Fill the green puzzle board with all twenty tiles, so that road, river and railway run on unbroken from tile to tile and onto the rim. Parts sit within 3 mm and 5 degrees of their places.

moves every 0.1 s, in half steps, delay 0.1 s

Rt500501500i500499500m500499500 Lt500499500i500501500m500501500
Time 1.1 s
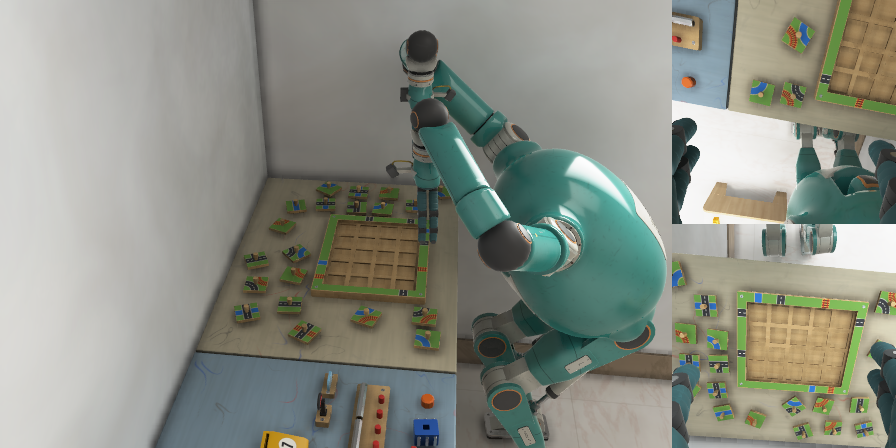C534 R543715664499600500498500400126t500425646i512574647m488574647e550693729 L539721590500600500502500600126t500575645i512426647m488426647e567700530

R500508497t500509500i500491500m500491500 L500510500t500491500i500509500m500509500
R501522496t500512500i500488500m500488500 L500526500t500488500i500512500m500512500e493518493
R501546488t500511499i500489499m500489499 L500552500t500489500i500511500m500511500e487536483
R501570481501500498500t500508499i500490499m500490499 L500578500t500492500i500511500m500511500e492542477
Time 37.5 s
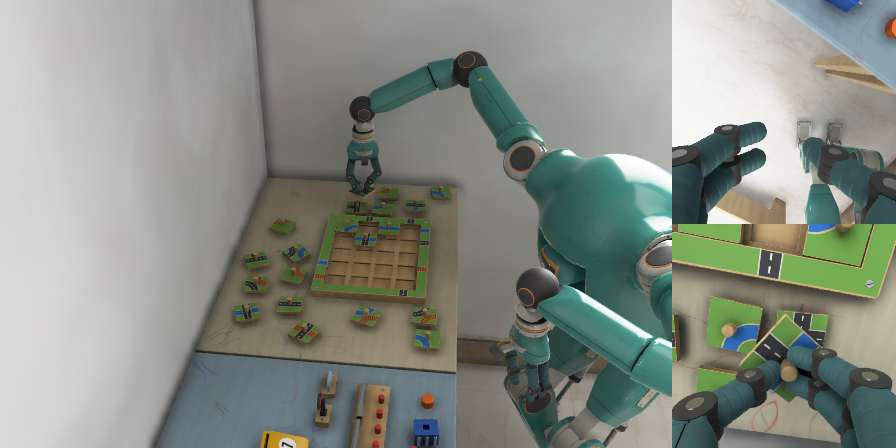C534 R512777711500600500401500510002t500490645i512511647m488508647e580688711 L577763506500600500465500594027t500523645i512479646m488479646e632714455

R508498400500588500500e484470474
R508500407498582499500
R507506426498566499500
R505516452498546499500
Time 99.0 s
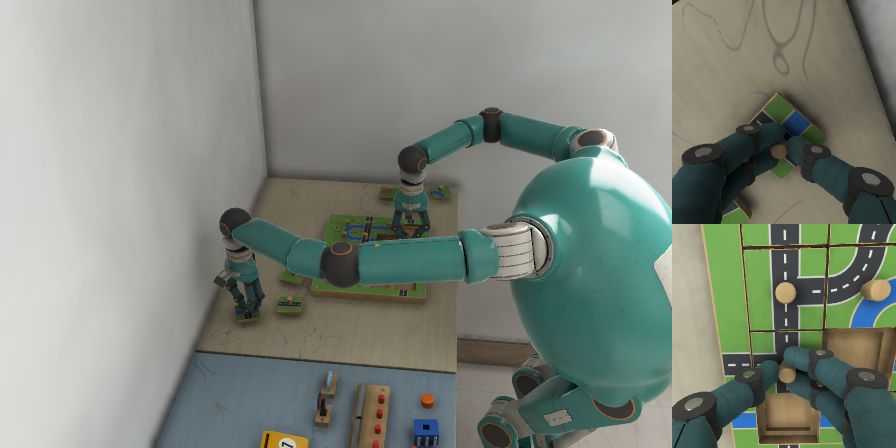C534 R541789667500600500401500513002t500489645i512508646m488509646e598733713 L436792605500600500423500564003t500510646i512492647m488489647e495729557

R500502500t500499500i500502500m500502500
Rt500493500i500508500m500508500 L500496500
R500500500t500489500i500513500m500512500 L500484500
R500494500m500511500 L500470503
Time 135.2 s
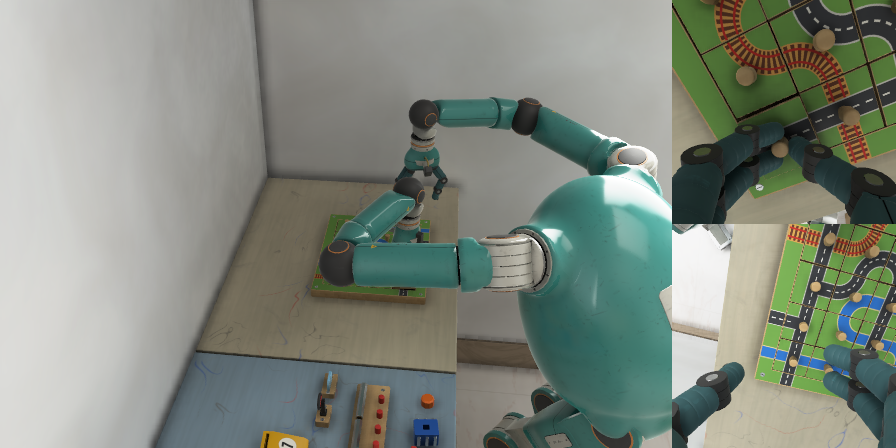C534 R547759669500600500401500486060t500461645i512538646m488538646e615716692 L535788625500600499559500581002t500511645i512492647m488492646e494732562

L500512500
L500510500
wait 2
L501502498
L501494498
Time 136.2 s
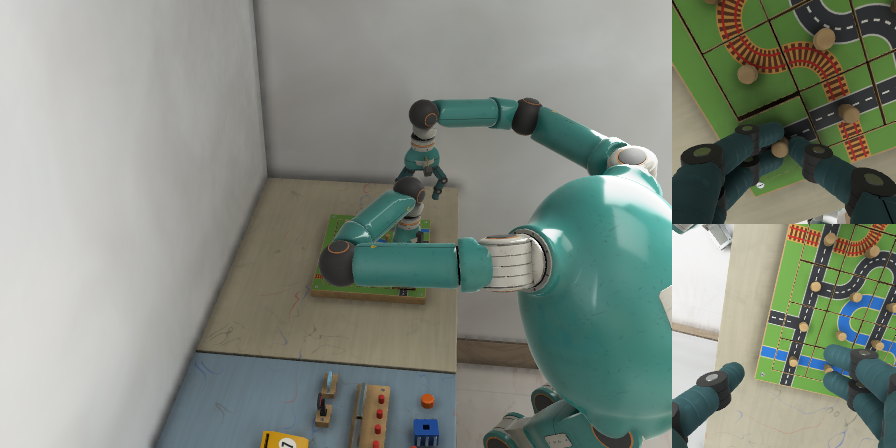C534 R547759669500600500401500486060t500461645i512538646m488538646e615716692 L535787625500600500559500581002t500511645i512492647m488492646e494732562

hold
hold
L500502500501502498500
L499506502
L498512499
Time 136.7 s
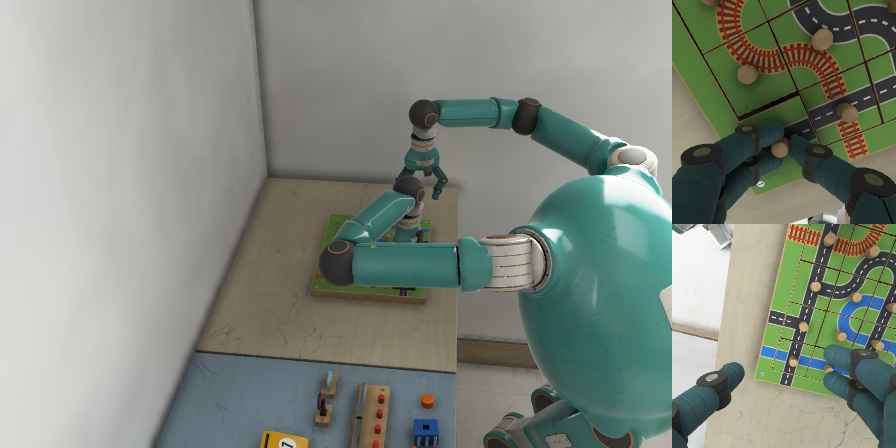C534 R547759669500600500401500486060t500461645i512538646m488538646e615716692 L535787625501600500560499580002t500511645i512492647m488492646e494732562

L500514500501500498500
L500514500
L500514500
hold
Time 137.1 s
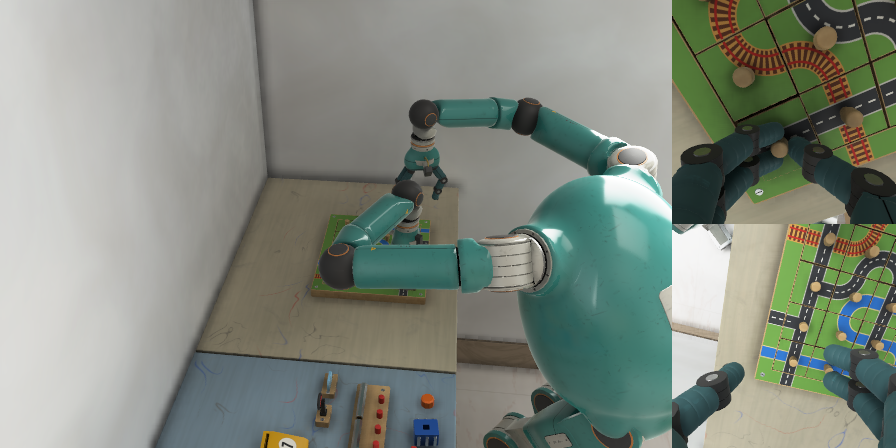C534 R547759669500600500401500486060t500461645i512538646m488538646e615716692 L535789625502600501560498580002t500511645i512492647m488492646e494733561

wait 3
L501502498
L501494498
L500486500
L500482500
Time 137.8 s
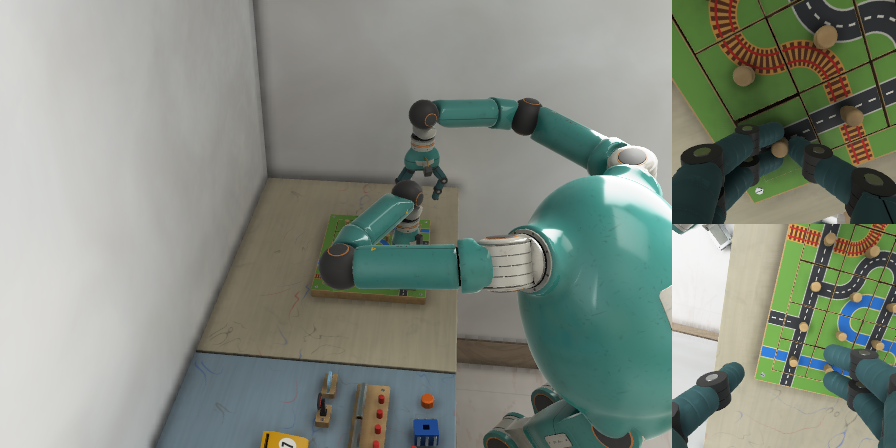C534 R547759670500600500401500486060t500461645i512538646m488538646e615716692 L535788625502600500560499580002t500511645i512492647m488492646e494732561

L500488500
hold
hold
hold
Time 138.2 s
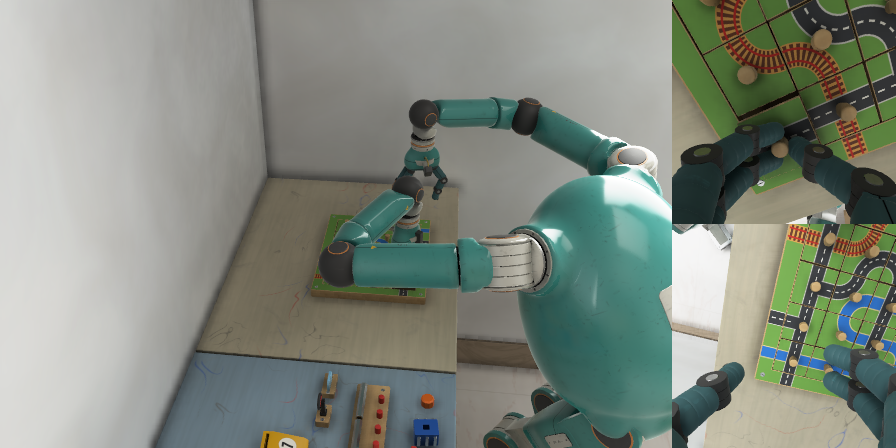C534 R547759669500600500401500486060t500461645i512538646m488538646e615716692 L535786625502600501560499580002t500511645i512492647m488492646e493732561

L502500501500500507500
L503502500501500516500
L503502500502500518500
L503502500501500516500
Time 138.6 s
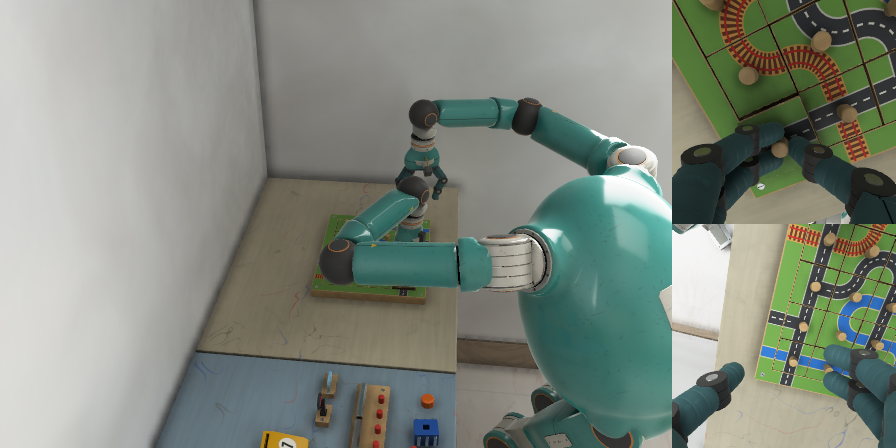C534 R547759670500600500401500486060t500461645i512538646m488538646e615716692 L535786625493600501560503580002t500511645i512492647m488492646e494731564

L503502500501500508500
hold
hold
hold
L498500499500498500500
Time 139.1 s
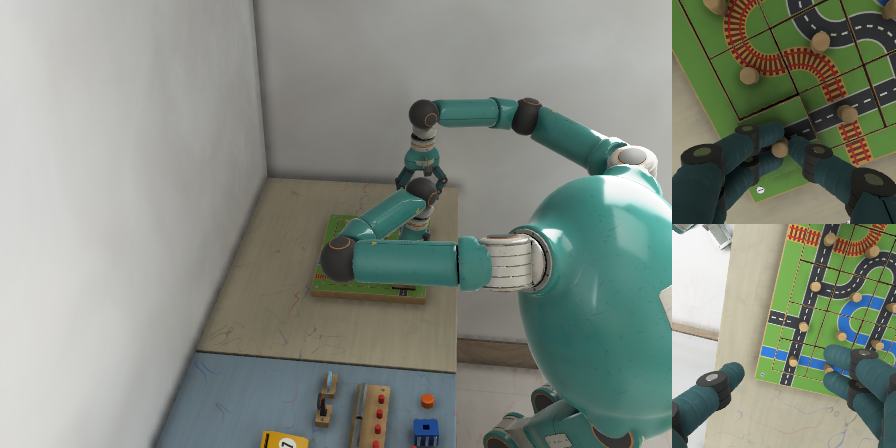C534 R547759669500600500401500486060t500461645i512538646m488538646e615716692 L535787625489599502559505580002t500511645i512492647m488492646e494732565

L498502499
L500506500
L500512500
L500514500
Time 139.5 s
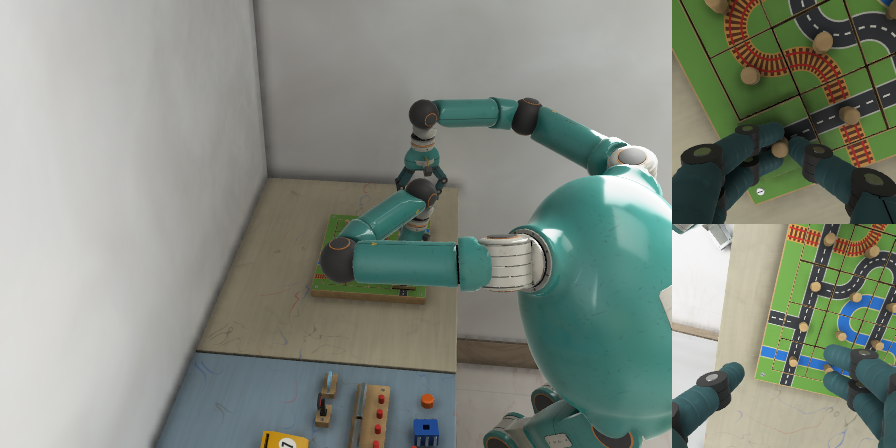C534 R547759669500600500401500486060t500461645i512538646m488538646e615716692 L535788625489599502559505581002t500511645i512492647m488492646e494732565

L500514500
L501510498
L500504500
hold
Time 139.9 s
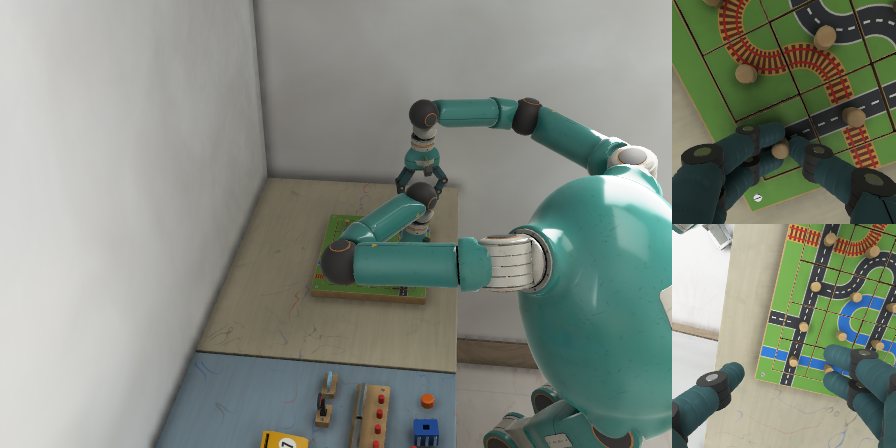C534 R547759669500600500401500486060t500461645i512538646m488538646e615716692 L535790625489599502559505581002t500511645i512492647m488493646e494733565

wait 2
L500504500t500505500i500494500m500494501
L498502499t500518501i500480501m500480502
L498494499t500524501i500478501m500474501
L500478500t500525500i500476500m500478500
L500462500m500483499
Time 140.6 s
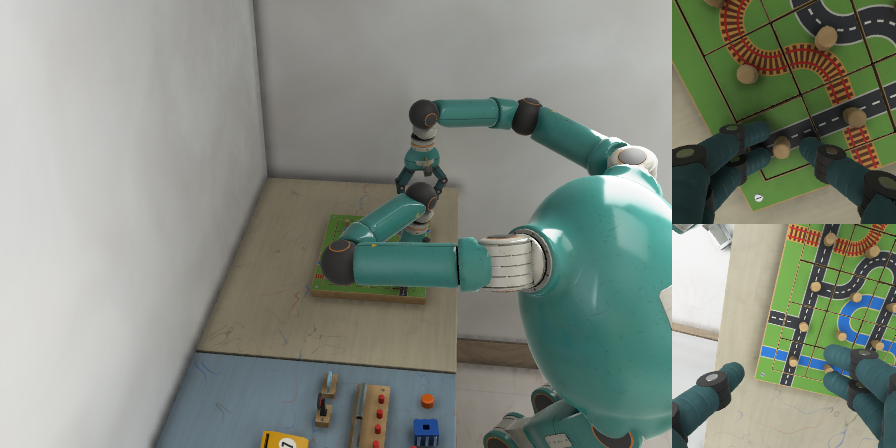C534 R547759669500600500401500486060t500461645i512538646m488538646e615716692 L535789625489599502559505581039t500530646i512474648m488473648e494732565

L495452489500500497500t500506499i500491499m500491499
L492448477499500492500m500496499e491460469
L486446458498500489500
L480440442497500490500
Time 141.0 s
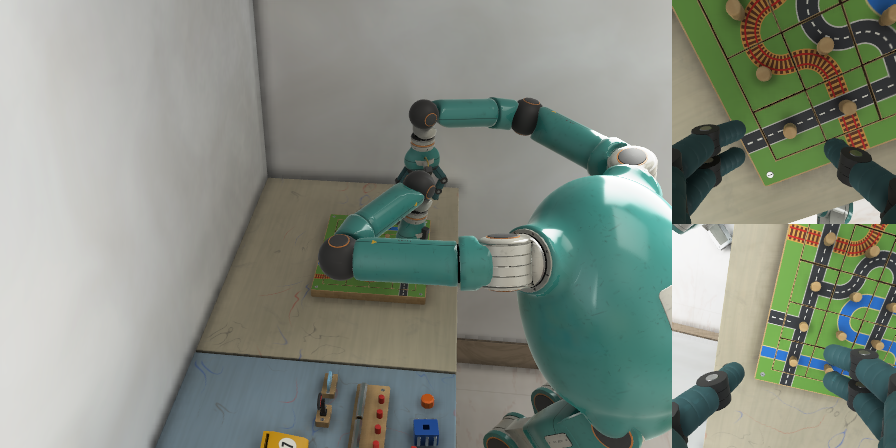C534 R547759670500600500401500486060t500461645i512538646m488538646e615716692 L534780622492600502559504581060t500540645i512463647m488462647e493727562

L478424435497500490500
L479414440497500490500
L486434455
L491464471
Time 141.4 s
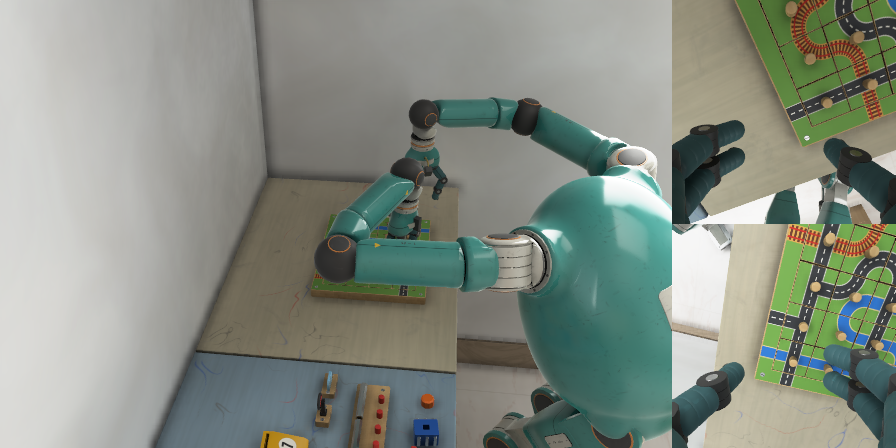C534 R547759669500600500401500486060t500461645i512538646m488538646e615717692 L529762608499600501559500581060t500539645i512462647m488462646e493714542

L497486488
hold
hold
hold
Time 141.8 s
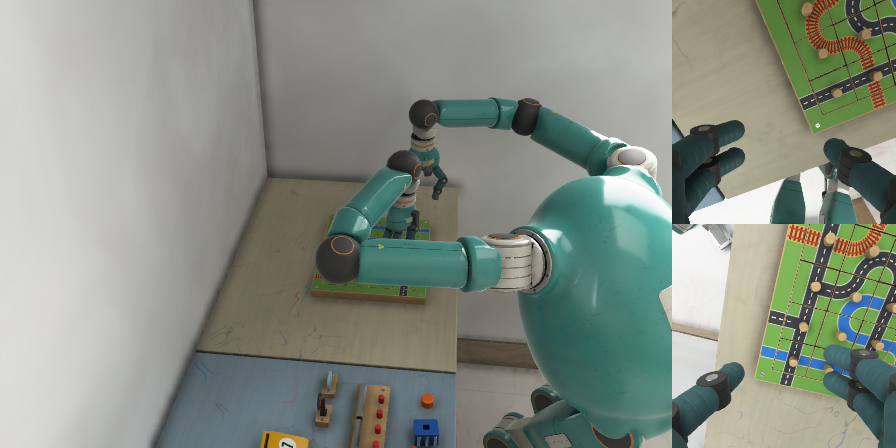C534 R547759670500600500401500486060t500461645i512538646m488538646e615717692 L529759606500600500559500581060t500539645i512462647m488462646e493713541

hold
hold
hold
hold
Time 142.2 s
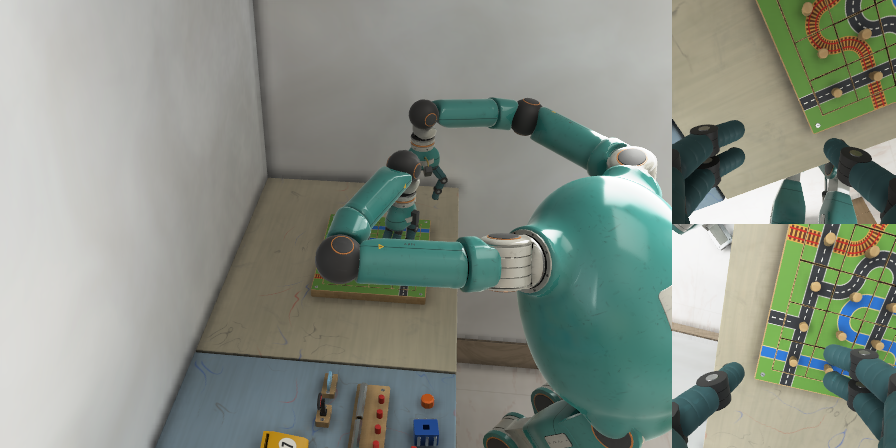C534 R547759669500600500401500486060t500461645i512538646m488538646e615717692 L529759606500600500559500581060t500539645i512462647m488462646e493713541

hold
hold
hold
hold
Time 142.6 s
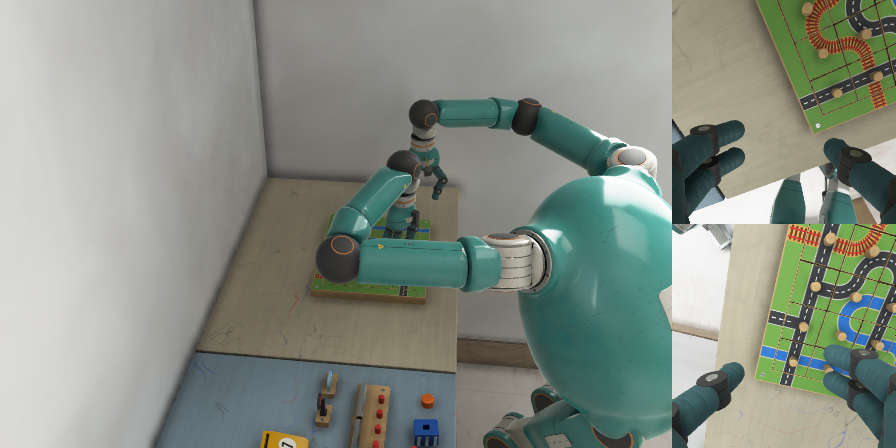C534 R547759669500600500401500486060t500461645i512538646m488538646e615717692 L529759606500600500559500581060t500539645i512462647m488462646e493713541

done
